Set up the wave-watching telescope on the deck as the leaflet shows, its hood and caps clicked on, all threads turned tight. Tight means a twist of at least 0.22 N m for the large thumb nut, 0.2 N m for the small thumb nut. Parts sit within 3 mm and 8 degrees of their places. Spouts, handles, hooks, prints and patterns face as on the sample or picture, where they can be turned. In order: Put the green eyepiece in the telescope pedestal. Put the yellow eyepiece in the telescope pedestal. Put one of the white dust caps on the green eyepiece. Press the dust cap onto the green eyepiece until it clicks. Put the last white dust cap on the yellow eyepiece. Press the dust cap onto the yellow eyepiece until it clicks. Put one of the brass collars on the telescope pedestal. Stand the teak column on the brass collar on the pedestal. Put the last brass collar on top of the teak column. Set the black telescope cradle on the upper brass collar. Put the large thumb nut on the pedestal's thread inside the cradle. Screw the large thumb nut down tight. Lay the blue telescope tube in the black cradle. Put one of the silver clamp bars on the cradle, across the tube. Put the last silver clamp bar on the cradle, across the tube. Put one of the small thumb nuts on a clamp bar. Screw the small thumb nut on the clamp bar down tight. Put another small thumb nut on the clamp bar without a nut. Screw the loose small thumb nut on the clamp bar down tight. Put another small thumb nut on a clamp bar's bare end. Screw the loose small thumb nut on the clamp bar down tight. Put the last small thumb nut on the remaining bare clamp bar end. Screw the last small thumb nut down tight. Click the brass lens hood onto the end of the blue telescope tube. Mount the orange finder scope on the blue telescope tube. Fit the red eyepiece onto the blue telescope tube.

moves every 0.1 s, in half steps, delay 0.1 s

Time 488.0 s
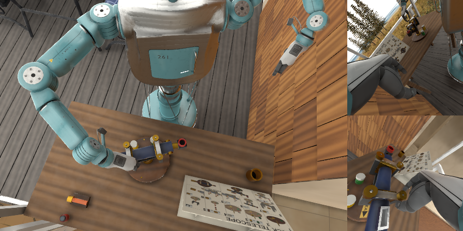C571 R457725274499600500598501479022t515521624i516573626m507543574e392662332 L616707378500600500556500583033t515486624i515420625m506456574e607633457

R503500501500398500500t500506500i500494500
R503500501500412500500i500494500
R500500500501438502500t500503500i500495500
R500498500499490503500t500502500i500496499
R499500498499540503500t501509498i502491497m500500498e455490518
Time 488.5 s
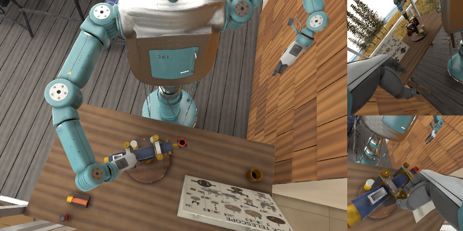C571 R458725275501600500584499555013t515527624i515566626m507543574e412667321 L616707378500600500556500583033t515486624i515420625m506456574e607633457

R497500499499580503500t501516495i503486495m500500497
R497500499499602503500t501517495i502485495m500500497
R497500499498610501500t502517495i502484495m500500497e411474555
R498498501497608499500m500500497e433450546
R500498500497592499500m500500497e462432528
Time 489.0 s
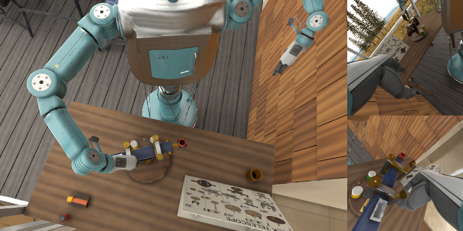C571 R458726274498600500600502492010t514529624i516564625m507543570e395664330 L616707378500600500556500583033t515486624i515420625m506456574e607633457

R500498500499574498500m500500497
R498498501499564498500e496446506
R498500501499560498500m500500497
R501500502500560500500
R501500502500562500500
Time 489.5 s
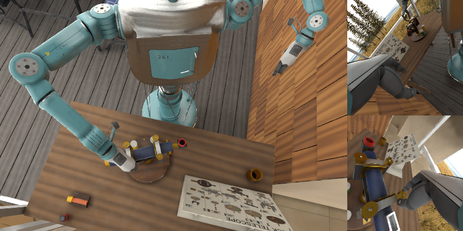C571 R457726274499600500573501432010t514529624i516564625m507544566e390649334 L616707378500600500556500583033t515486624i515420625m506456574e607633457

R500498500500564500500t504516496m500501498
R500498500500574500500
R500498500498594501500
R502498499497608499500e553510461
R502498499497616499500
